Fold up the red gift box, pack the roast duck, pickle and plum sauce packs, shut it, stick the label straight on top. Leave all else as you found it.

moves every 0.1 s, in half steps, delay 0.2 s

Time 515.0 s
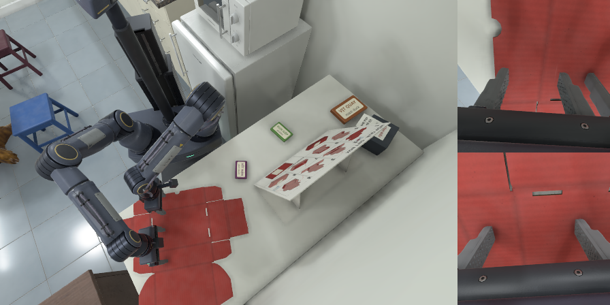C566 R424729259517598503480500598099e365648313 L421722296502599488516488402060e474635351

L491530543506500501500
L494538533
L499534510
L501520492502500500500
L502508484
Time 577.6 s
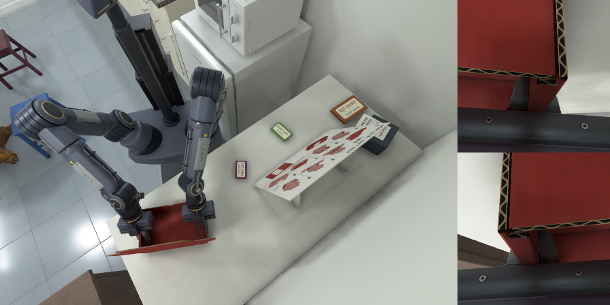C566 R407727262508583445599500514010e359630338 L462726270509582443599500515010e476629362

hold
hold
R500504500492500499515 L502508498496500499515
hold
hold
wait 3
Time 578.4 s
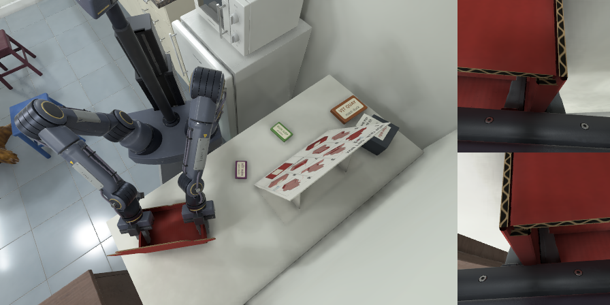C566 R407727262508583444599500515025e359630338 L462726270509582443599500515025e475629362

hold
hold
R498504502 L502506500
R498496502e508488499 L502498500e487488494
R498482502e508472497 L502482500e487474494
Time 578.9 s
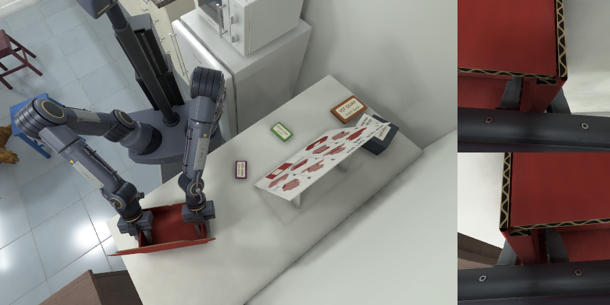C566 R407726262508582444599500515025e359629338 L462726270509582443599500515025e475629362

R500464502e506460499 L500464498e489460495
R500448502e501456504 L500450500e496456502
R500442502e497454506 L500444502e503454506
R500450502e500458502 L500452502e502458502
R500458500e502460498 L500458502e500460498
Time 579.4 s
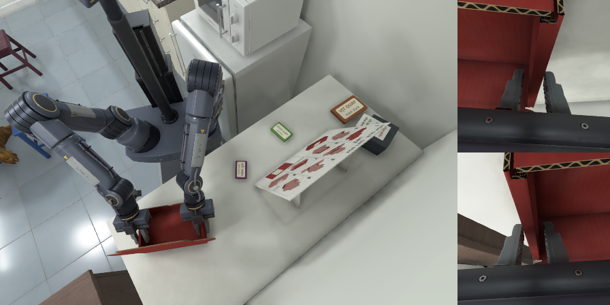C566 R407716262508581442599500514025e359619339 L462716270509581442599500515025e475619362

R500464500e503462496 L500462502e498460496
R500462502e501460496 L498460502e498460496
R500458502e500460498 L500458502e499460496
R498456502e500458498 L500458502e500460498
R500460502e504460498 L500462502e498460496
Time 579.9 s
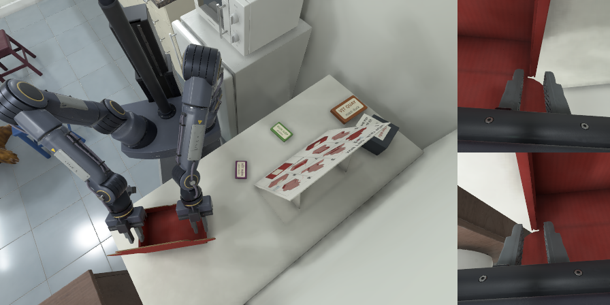C566 R407705262508581442599500514025e359608339 L462705270509581442599500515025e475608362

R500458502e504460498 L500460502e498460496
R500458502e502460498 L500458500e500460498
R498460502e502462498 L500460502e500462498
R500466502e503462494 L498464502e497462494
R500478502e507468491 L498476502e493466491
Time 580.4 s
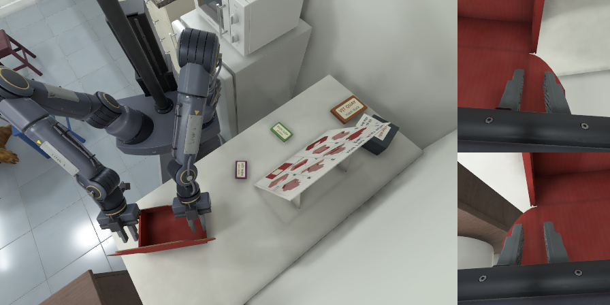C566 R407694262508581442599500514025e359597339 L463694270509581442599500515025e475597362

R500492502 L500492502e493484491
Le498498496
hold
hold
hold
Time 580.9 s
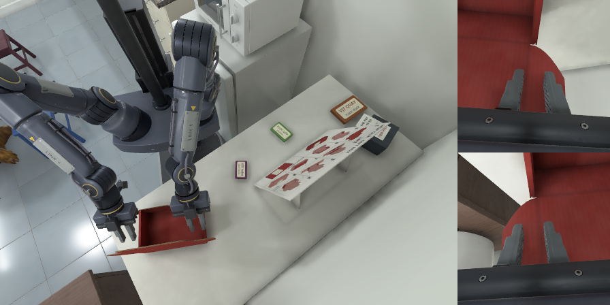C566 R407692262508581442599500514025e360593338 L462692270509581442599500515025e474593361

R484498502497488508540 L538506529501486504540
R468498502496476519540 L574514559503472508540
R464496503497470523540 L590518573503466510540
R467496498497468523540 L590518573503466510540
R471498496495470521533 L588516569503468510540
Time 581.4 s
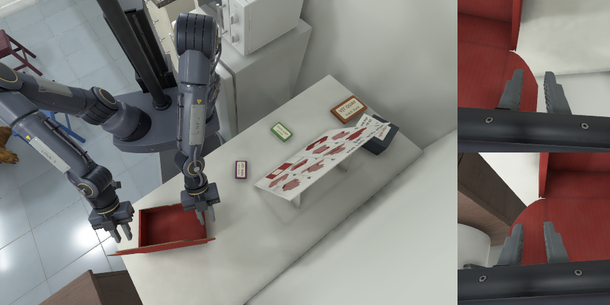C566 R402691262508581442595511529037e356593340 L475694280515582445595504532040e476590367

R473498493495470521500 L590516571503468510540
R477496491495470523500 L590512573503466510540
R478496487495472523500 L588510573503466510527
R480496486497470523500 L586508574503468510500
R482496486497470521500 L586508574505468509500
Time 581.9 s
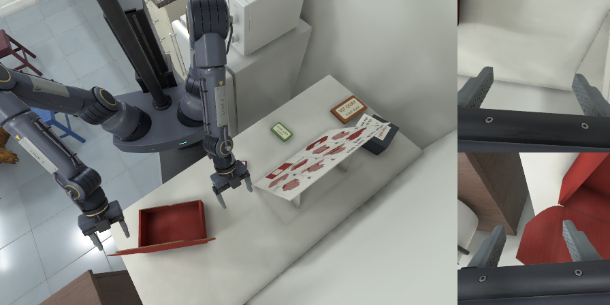C566 R395691259508580440579531553070e352593340 L499698299522585453580512559110e483588377

R482496486495470521500 L586506576505466507500
R482498484495470523500 L587504578505466507500
R482498484495470521500 L584504574503468510500
R482498484497470521500 L586504574503466510500
R484496484497470523500 L584502574503466510500
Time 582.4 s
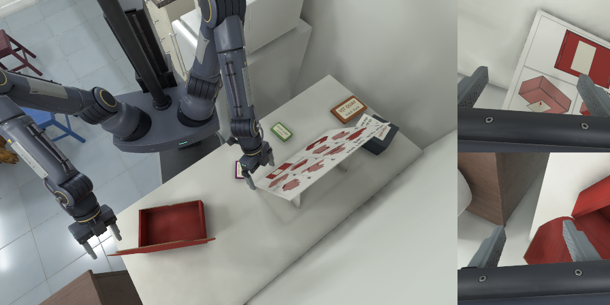C566 R390691254509579440553548570070e349594339 L522700319527589464557515581110e491588390

R485496480495470523500 L587502578505466509500
R488496481495470521500 L584502576505468509500
R487498479495470521500 L584500574503468508500
R487498477495470523500 L584500576503466508500
R489498477495470523500 L587502578503466510500
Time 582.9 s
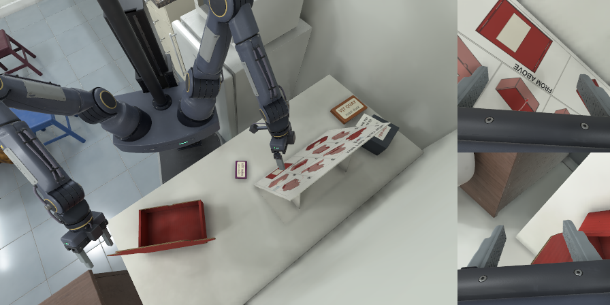C566 R386690249510579439521558579070e346596337 L545701339528593475528517594110e495589395

R494496472497470521500 L586504576503468510500
R498496470497470521500 L586502576505468509500
R500498468495470523500 L584502574505466509500
R500496470495472521500 L584502572503466508500
R500496482498482512500 L584502574503466508500
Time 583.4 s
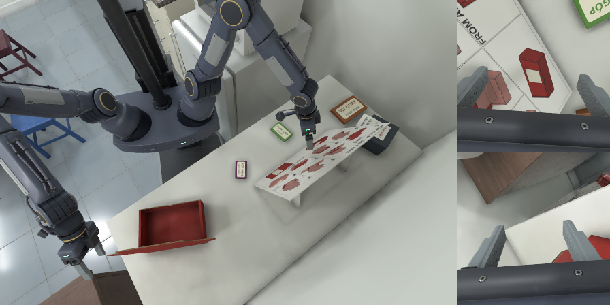C566 R385690241511578439486562577070e344600332 L568702360525596487496514599110e501592391

R499498494499494504500 L584502574503466510500
L584502570503468510500
L588504569505468509500
R498498502 L587504567505468507500
L589504565503468508500
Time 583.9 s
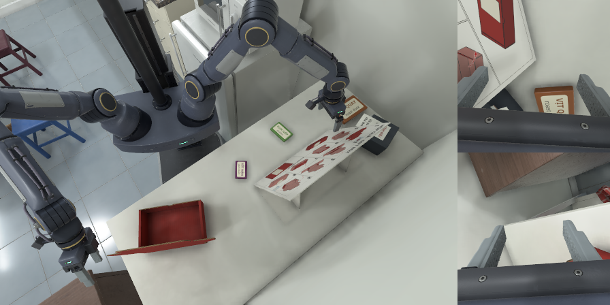C566 R386689238512578439476562575070e343601330 L591703379518598497465509593110e515602383

L589504563503466508500
L589504561503468508500
L580502554503472508500
L575502549503474506500
L559502537502478504500
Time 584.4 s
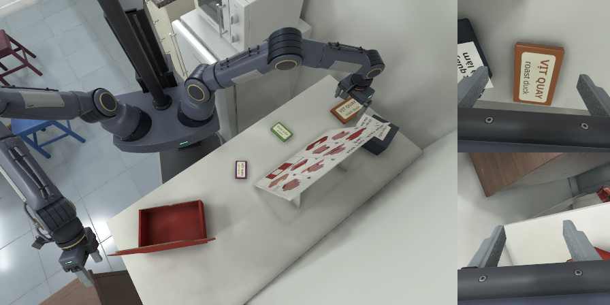C566 R386689238512578439476562575070e343601330 L615705396509599505438502579110e535624383

L529500521
hold
hold
hold
hold
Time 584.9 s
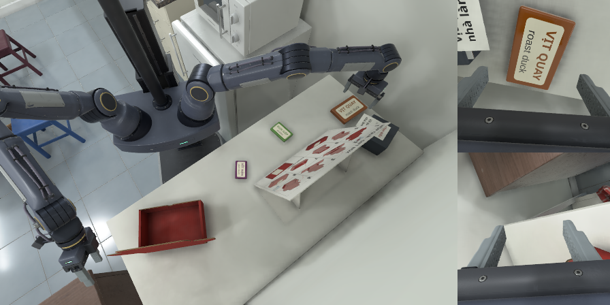C566 R385689238512578439477562575070e343601330 L622705401506600506431500572110e542636388

hold
L498496502
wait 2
L501538510
L504578516500498500500
L504590516
L504576512
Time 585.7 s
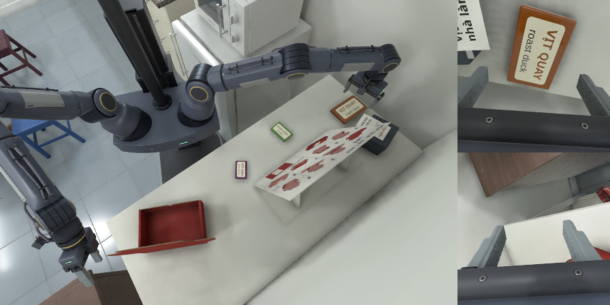C566 R385689238512578439477562575070e343601330 L623711402507600507431500572110e543640388

L501562508
L501544504
L501522504
L498506502
hold
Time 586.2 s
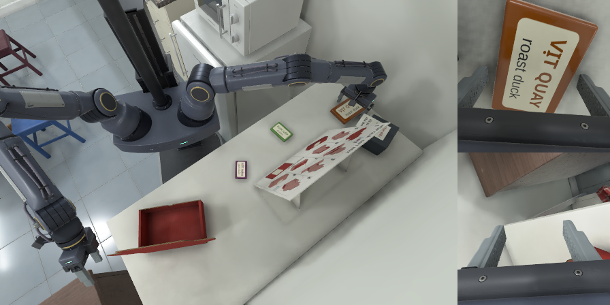C566 R386689238511578439476562575070e343601330 L624728404506600507430500572110e546648389

L496498501500500500460
L498496502500500500460
L498496502500500500460
hold
L496498501500500500460
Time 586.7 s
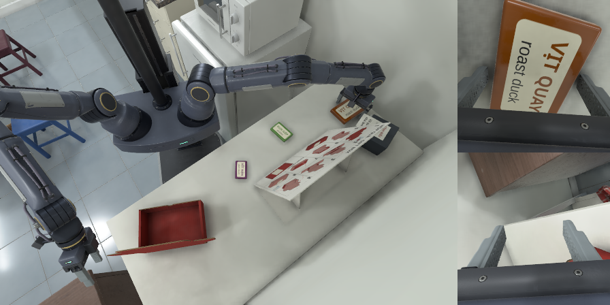C566 R386689238511578439476562575070e343601330 L624729404506600507430500572105e546648389

L498498500500500500490
L498490502500500500490
L496452501500500500490
L489410495
L465404478500502498500
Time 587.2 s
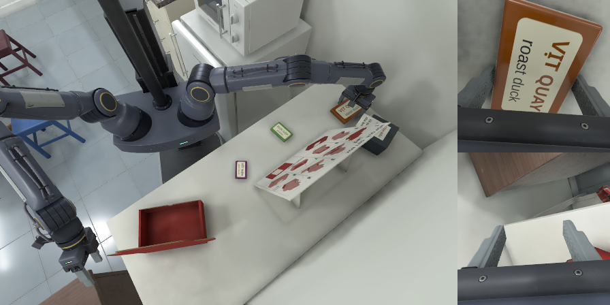C566 R386689238511578439476562575070e343601330 L624725404506600507430499572095e545646389

L436428460500506500500
L415458448500508500500
L408480445500508502500
L406488441500508502500
L404488440500508502500
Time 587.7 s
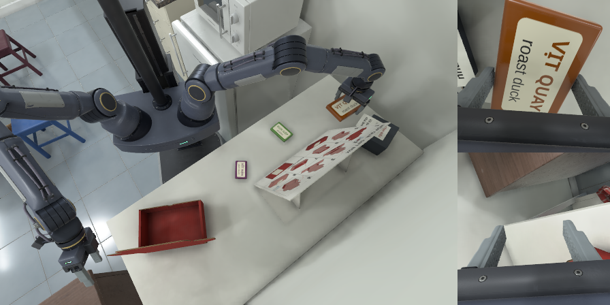C566 R386689238511578439477562575070e343601330 L608710393507600506434500575095e532621380

L404488440498510500500
L406490441498510500500
L406490441500508502500
L404490440500508502500
L404492442500508500500
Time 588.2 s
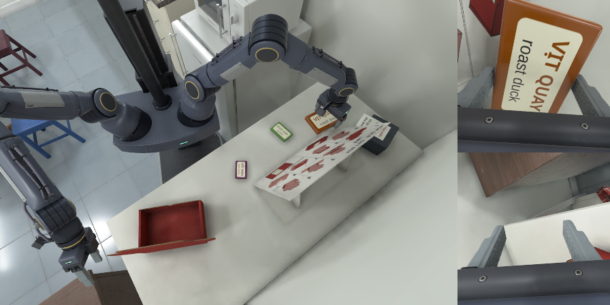C566 R386689238511578439476562575070e343601330 L582708376508600505441500581094e515603377

L404492442500510500500
L404492440500510502500
L406490440500508502500
L406492441500508500500
L404492440500510500500
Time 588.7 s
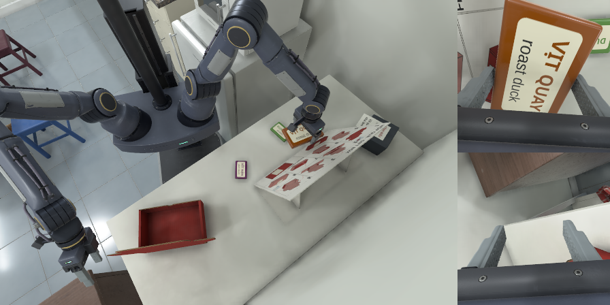C566 R386689238511578439477562575070e343601330 L557706360508600505448500585094e501594380

L404492442500510502500
L406492440498508502500
L406494441498508500500
L404494440500510500500
L404492442500510500500
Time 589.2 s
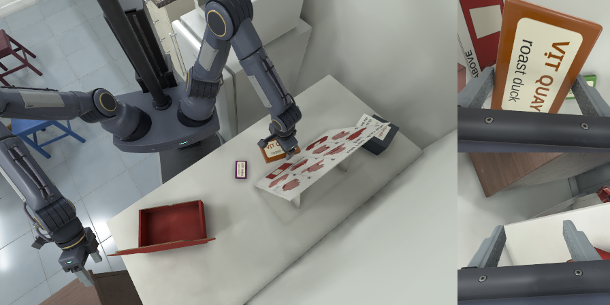C566 R386689238511578439477562575070e343601330 L532705343508600504455500589094e492590382

L406492443500508502500
L406494441500510502500
L408494441500510500500
L408494441498508500500
L406494441498508500500
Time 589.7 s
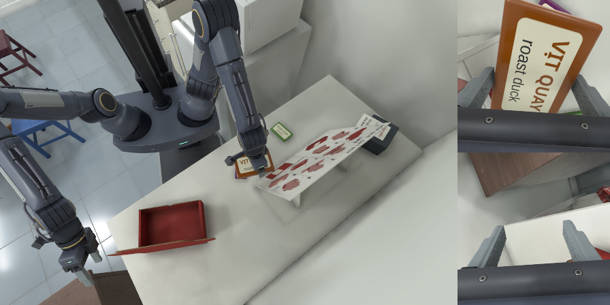C566 R385689238511578439477562575070e343601330 L507704326509600504463500593094e483589375

L406496441500510502500
L406496440500510502500
L408498441498510500500
L406498443498510500500
L406498441500508500500
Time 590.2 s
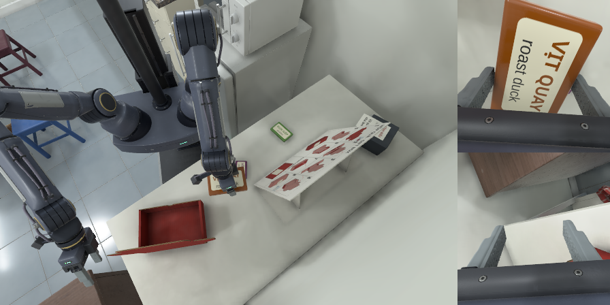C566 R385690238512578439477562575070e343601330 L482703309509600503471500596094e472591365

L408498441500508500500
L408502441498510502500
L406504441498510502500
L408504443500508500500
L408504441500510500500
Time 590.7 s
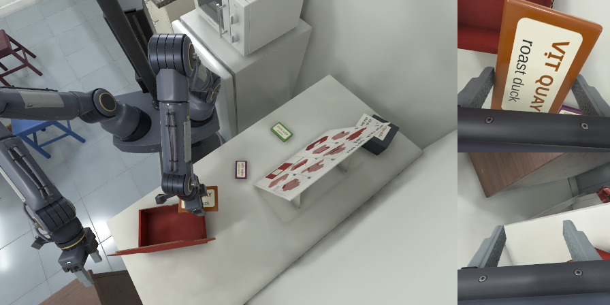C566 R385689238512578439477562575070e343601330 L456704293509600502479500598094e458597353

L406506440498510500500
L414506444498508500500
L448504468
L483500490
hold
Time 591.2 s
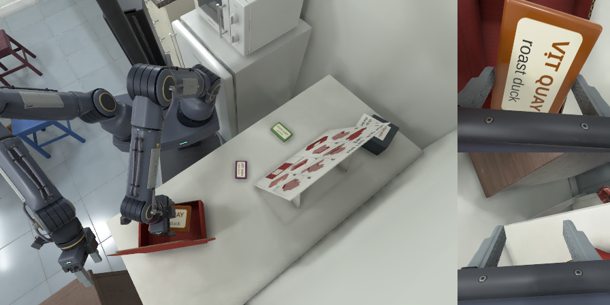C566 R385690238512578439477562575070e343601330 L434706278510599502486499599094e445607343

hold
hold
hold
L504496501
hold
L504498503
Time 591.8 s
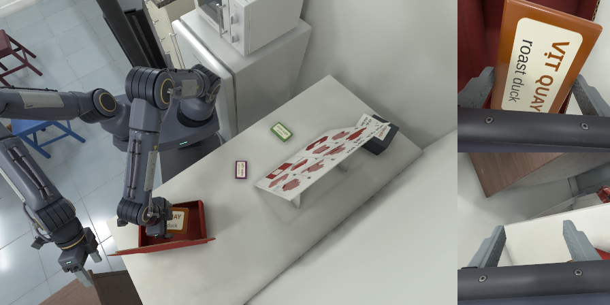C566 R385690238512578439477562575070e343601330 L434706278509600501486500599094e445607343

L502498504
hold
hold
L501534494
L502572486
L505588489
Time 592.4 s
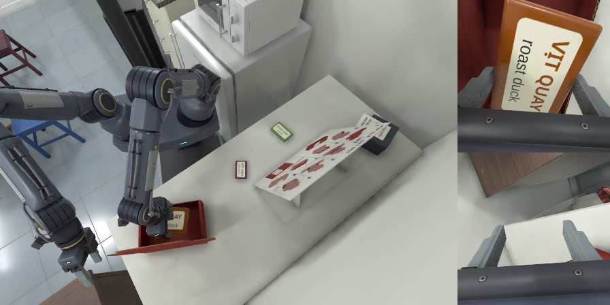C566 R385689238512578439477562575070e343601330 L435707278509600501486500599094e445608342

L503578496
L500556502
L500534502498500502510
L500514502
L502504502500500500500
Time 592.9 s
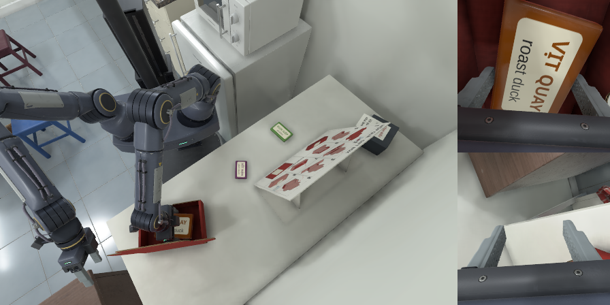C566 R385690238512578439477562575070e343601330 L435727276509600502486500599094e443618334

hold
hold
hold
hold
hold
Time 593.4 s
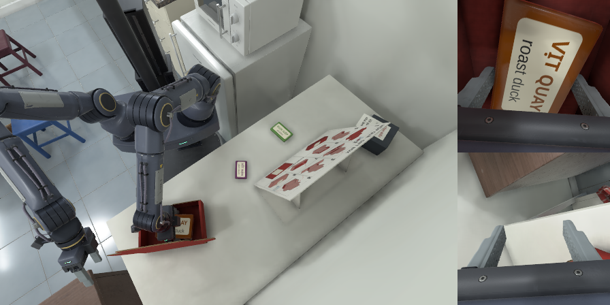C566 R385690238512578439477562575070e343601330 L435728276509600501486500599097e443618333

L500490502
L501450504
L503410508500502500490
L509398521500504500500
L521408536500506500500
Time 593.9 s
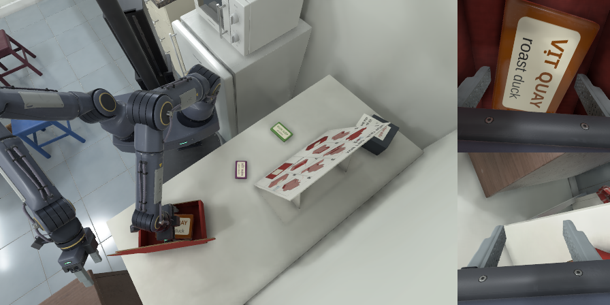C566 R385690238512578439477562575070e343601330 L435721276509600501486500599104e444613338

L547442554500512502500
L573472567502518502500
L586488576502520502500
L586494576502522502500
L584498576502522502500
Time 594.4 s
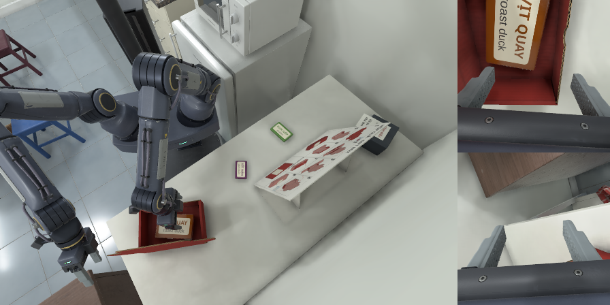C566 R385690238512578439477562575070e343601330 L447705289508600501498500600094e456598352

L584502574500522502500
L586506574500520502500
L586508576502520500500
L582510574502522500500
L582510574502522502500
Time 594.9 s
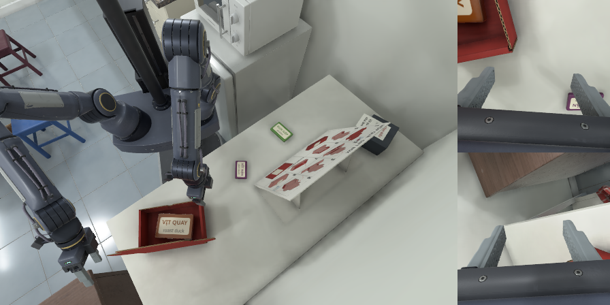C566 R385689238512578439477562575070e343601330 L469705309506600499518500598094e473590366

L584512576502522502500
L582512574500520502500
L582512572500520500500
L582512572500520500500
L582512574502522502500
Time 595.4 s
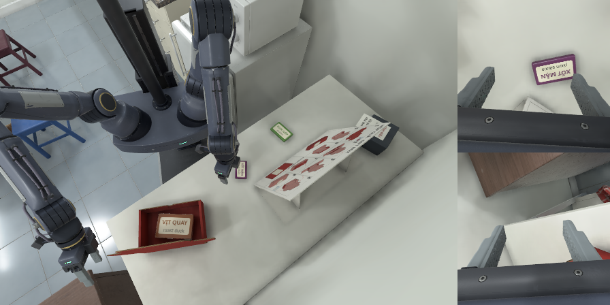C566 R385689238512578439477562575070e343601330 L492709329504600499537499593094e487589380

L584512576502522502500
L582510572502522500500
L584510574502522500500
L582508572500522502500
L584506574500522502500
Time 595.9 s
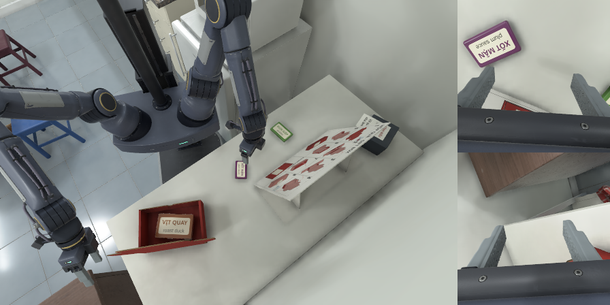C566 R385689238512578439477562575070e343601330 L514712349503600499556499583094e494589391

L586502576502522500500
L584500574502522500500
L584498576500522500500
L578496571500522502500
L548496544502514500500
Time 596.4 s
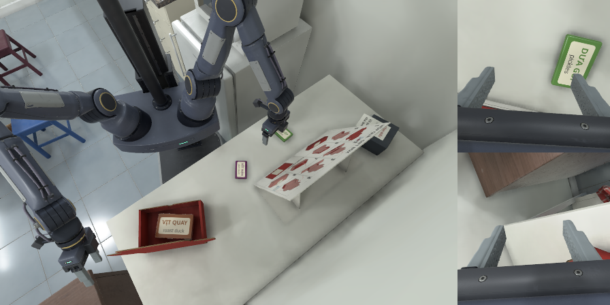C566 R385689238512578439477562575070e343601330 L537713369501600499571500571094e498591394

L516498516
hold
hold
hold
hold
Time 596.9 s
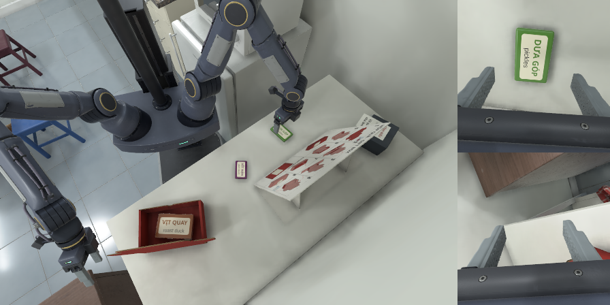C566 R385689238512578439477562575070e343601330 L545713376500600500576500565094e500592393

hold
L496500501
hold
hold
hold
L498540502
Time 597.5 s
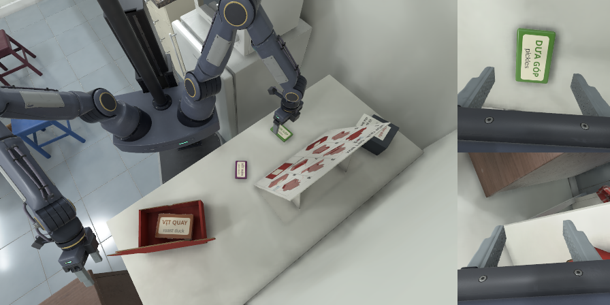C566 R386689238512578439477562575070e343601330 L545713376501600500576500565094e500592393

L499578504
L499580504
L500556502
L498528502
hold
